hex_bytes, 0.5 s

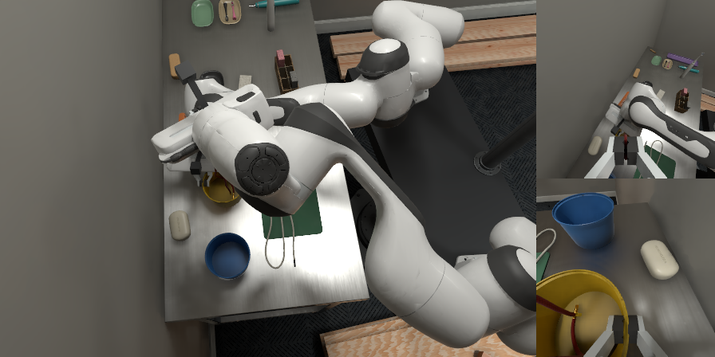R -196 1022 408, -2 63 -78, -100 1 3, 4. L -133 610 381, -43 60 67, 84 -1 54, 3. Camera 1087, -1 93 38, 100 1 0

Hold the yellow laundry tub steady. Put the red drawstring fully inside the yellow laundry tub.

8057FE8068018007FFFE99747B6A2C8018007FFFFC
